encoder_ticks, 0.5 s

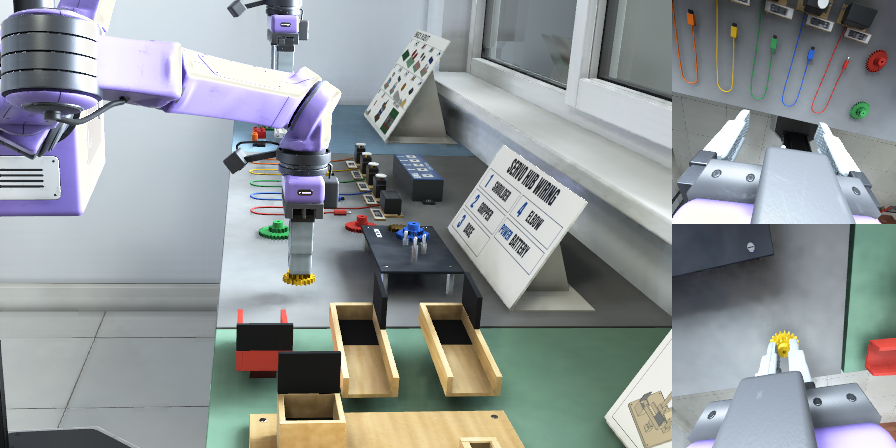R joints 151 68 27 120 -47 -93 70, 423 -327 49, -1 0 -100, -6 -100 0, 17. L joints 170 20 20 105 2 -87 50, 449 205 218, 0 0 -100, 0 -100 0, 94. Torso joints 556. Base. Camera 283 -1364 419, 17 94 -29, 99 -16 4
3769,2822,2351,3416,1511,994,2844,17,3977,2271,2279,3242,2074,1062,2619,94,556,0,0,2048

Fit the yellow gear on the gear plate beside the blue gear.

3594,2534,2510,3131,1684,1029,2756,0,3977,2271,2279,3241,2075,1061,2619,94,555,0,0,2048
